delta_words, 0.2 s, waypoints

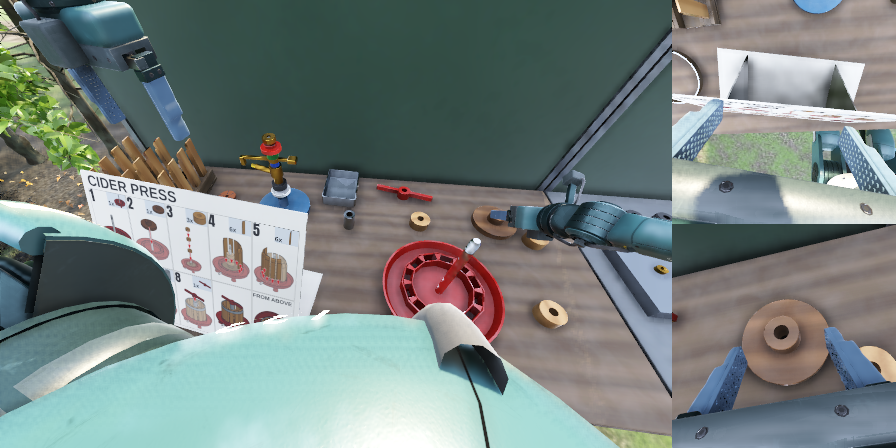R 444 460 408, 6 70 71, 100 0 -8, 75. L -262 167 321, 0 100 0, 93 0 -37, 110. Base. Head 22 50. Camera 535, 0 77 64, 100 0 0

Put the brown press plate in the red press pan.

R down 4 tipaway 0 L up 1 B500500500 E500500
